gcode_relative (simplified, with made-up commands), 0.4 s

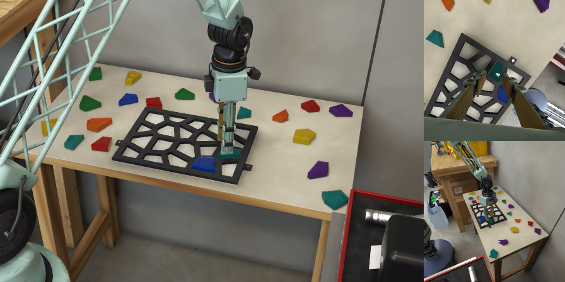R 728 -267 912, 0 0 -100, -92 -40 0, 52. Camera -609 -572 1935, 77 20 -60, 27 -96 2

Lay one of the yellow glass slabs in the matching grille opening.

G91 G1 X39.5 Y-53.8 Z18.1 A-0.1 B-0.2 C0.0 S69.7
